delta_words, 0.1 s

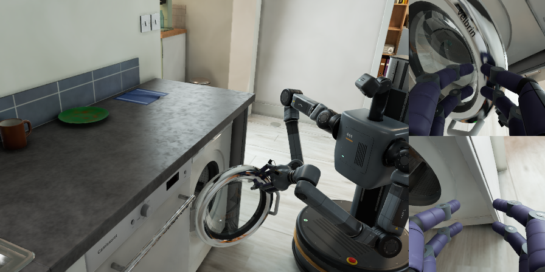R 315 1066 1748, -86 50 12, 32 34 88, 53, tips 22 -36 176, 22 36 176, -22 36 176, -22 -36 176. L 284 838 1410, -62 46 64, 26 -65 72, 10, tips 22 15 176, 22 -15 176, -22 -15 176, -22 16 176. Camera 1445, 1 41 91, 100 -3 0

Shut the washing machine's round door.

R right 0t500500500i500500500m500500500r500500500 L left 16 down 4 away 49 tipnear 2 cw 1 tipleft 7 open 1t500501500i500500500m500500500r500499500
